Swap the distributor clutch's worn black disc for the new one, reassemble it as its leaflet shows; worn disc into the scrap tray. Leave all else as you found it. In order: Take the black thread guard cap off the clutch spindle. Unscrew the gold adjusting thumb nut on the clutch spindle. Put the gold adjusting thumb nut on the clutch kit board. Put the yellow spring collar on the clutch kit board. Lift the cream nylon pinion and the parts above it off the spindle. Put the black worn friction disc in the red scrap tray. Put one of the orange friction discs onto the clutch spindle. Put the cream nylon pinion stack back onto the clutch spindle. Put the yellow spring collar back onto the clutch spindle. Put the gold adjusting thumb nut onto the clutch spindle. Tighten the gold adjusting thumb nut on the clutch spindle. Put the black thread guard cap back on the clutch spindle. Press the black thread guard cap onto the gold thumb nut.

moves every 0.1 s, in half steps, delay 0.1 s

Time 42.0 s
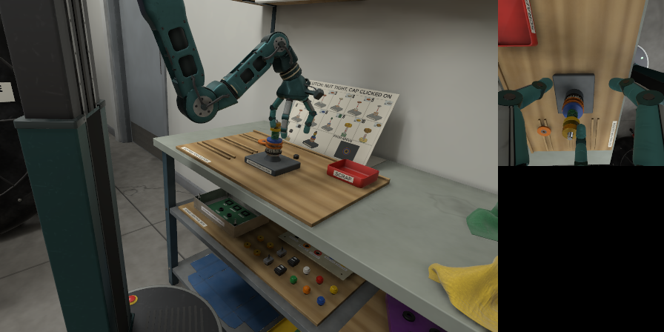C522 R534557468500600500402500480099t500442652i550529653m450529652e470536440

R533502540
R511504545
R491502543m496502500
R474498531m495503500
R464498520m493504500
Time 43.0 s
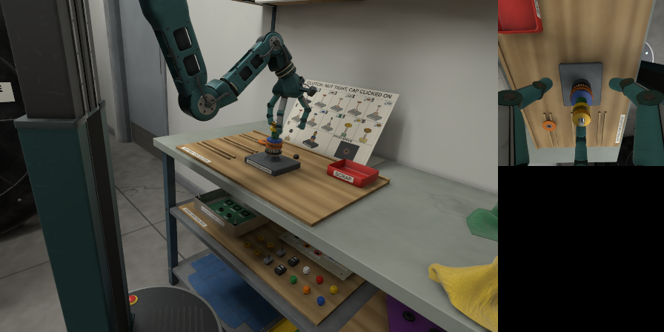C522 R530557478501600500402501483102t500442652i550529653m446531652e468536443

Rm503498500
hold
R500500502
hold
hold
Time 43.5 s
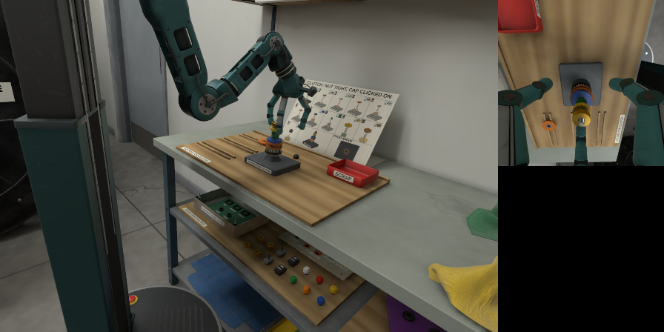C522 R530557478500600500402500482100t500442652i550529653m449530652e468536443

R500500502
hold
hold
hold
R492500485
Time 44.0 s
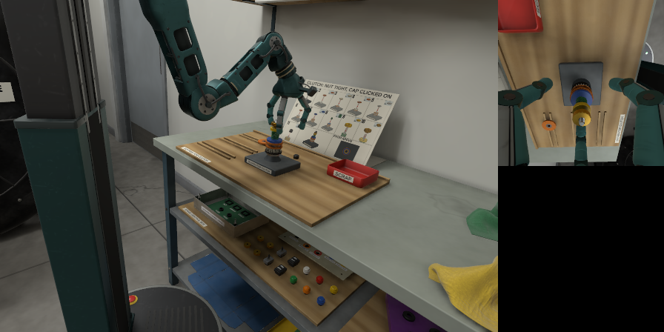C522 R530558479500600500402500482100t500442652i550529653m449529652e468536443

R488500471
R495500462
R510500463
R522500469m503498501
R534500478m506497501
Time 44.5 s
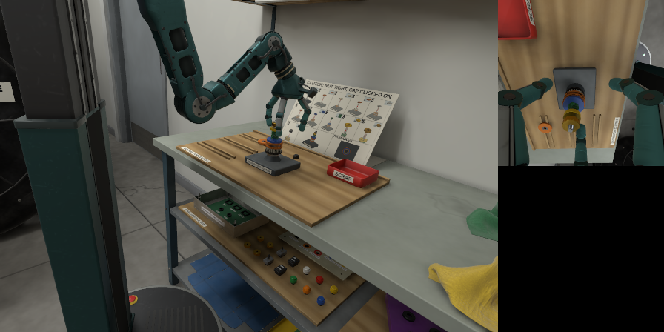C522 R530558471500600500402500482104t500442652i550529653m444532652e466537440

R541498493m508495501
R545498509m510494501
R546498527m511494501
R537502540m509495500
R514506547m501500500
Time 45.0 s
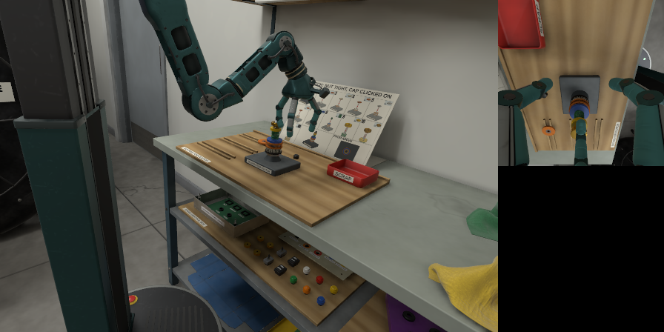C522 R539557472500600500402500481094t500442652i550529653m456525653e473535442

R491502543m497502500
R473498529m495503500
R464496518m494504500
R463500507m493504500
R461502491m493504500
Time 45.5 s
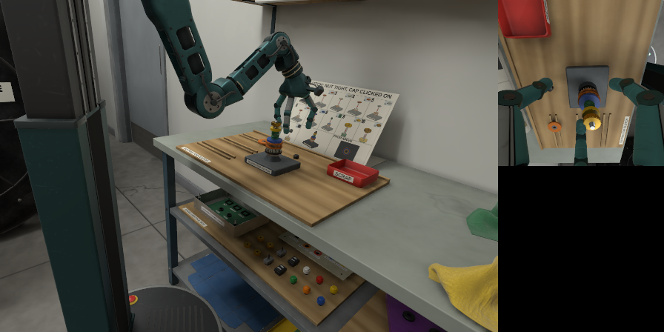C522 R534557480501600500401501483099t500441652i550529653m451528653e470535445

R467500478m496502500
R476498469
R494498464m501500500
R510500463
R525502471m502499500
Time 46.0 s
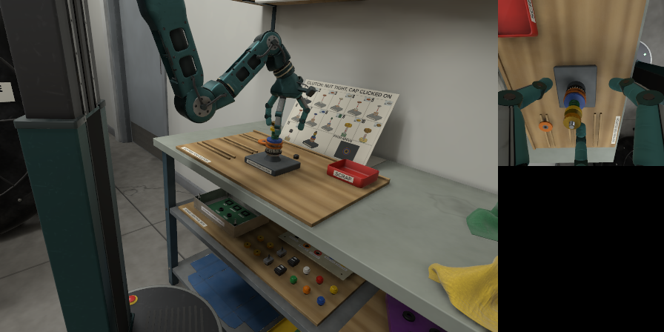C522 R529557472500600500402500482103t500442652i550529653m445532652e466537440

R534502478m505497500
R539500491m508495500
R545498507m511494501
R546498527m511493501
R539500542m510494501
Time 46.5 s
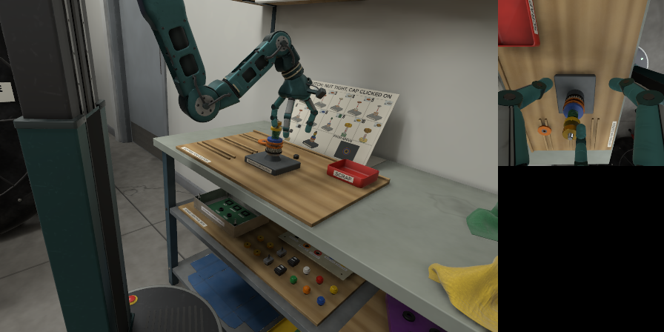C522 R536557470500600500402500480096t500442652i550529653m454527652e471536441

R516504548
R493502545m497502500
R474498531m495503500
R464498518m493504500
R462500505m493504500
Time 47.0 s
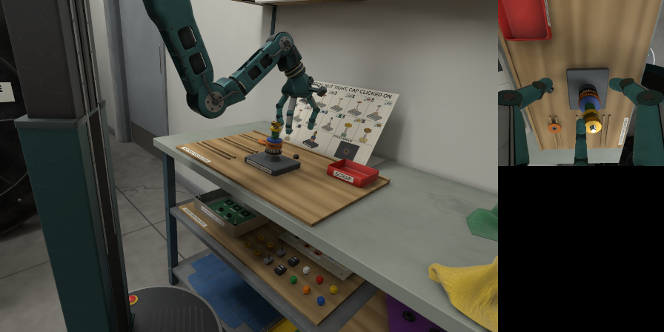C522 R536557479501600501401501483095t500441652i550529653m455526653e472535445

R461502491m492504500
R467500478m496502499
R476500469
R494500464m501499500
R510500463
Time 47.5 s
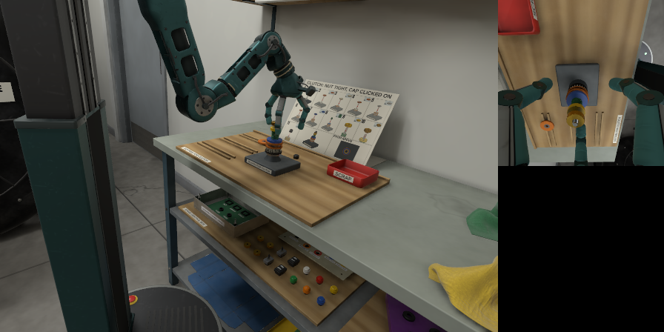C522 R529557474500600500402500483102t500442652i550529653m447531652e466537441

R525500471
R534500480m505497501
R539498493m508495501
R545498507m511494501
R545498525m512493501
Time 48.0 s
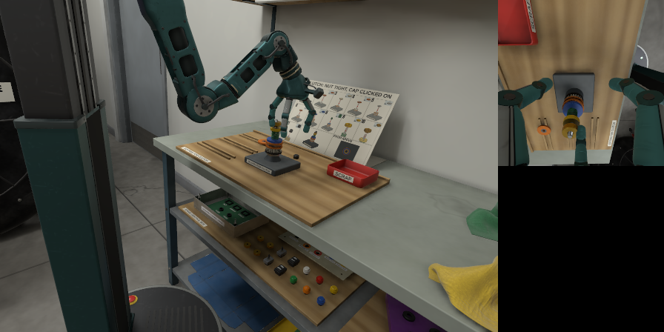C522 R533557469499600500402499479104t500442652i550529653m443533652e470536440

R541502539m512493501
R518504550
R496502547m498501500
R474498533m497502500
R462498521m494503500
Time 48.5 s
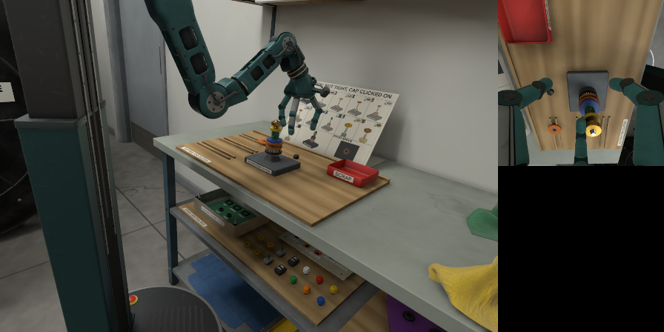C522 R537557478500600500402500482095t500441652i550529653m456525653e473535445

R462498505m494503500
R463502492m493504500
R475500489m496502499
R487500493
hold
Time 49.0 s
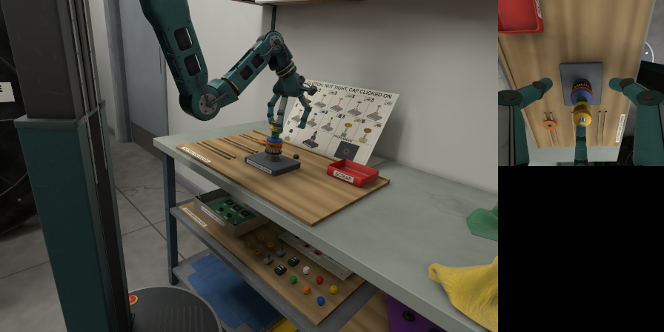C522 R530557478500600500401500483100t500442652i550529653m449530652e468536444

Rm501500500
hold
hold
R515500510
R530500517
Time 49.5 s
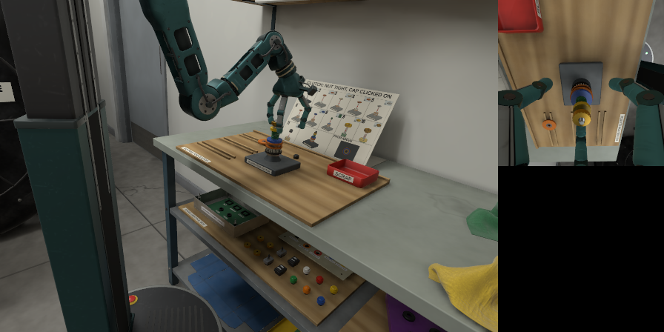C522 R531557479500600500402500482100t500442652i550529653m449529652e469536444

R541500507
R543500487
R534500468
R520498461
R498498484
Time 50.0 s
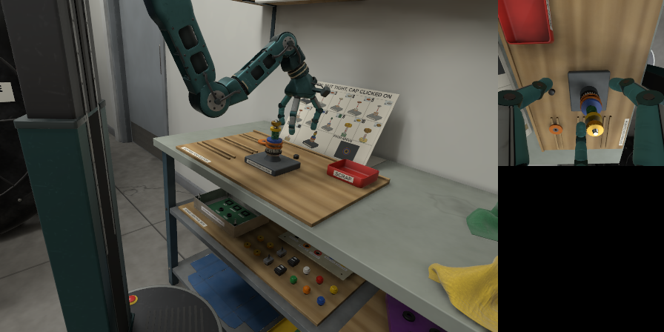C522 R540557475500600500402500482100t500442652i550529653m449529652e474534444

R480500517
R469500530
R461502525
R459502511m495503500
R457502493m494503500
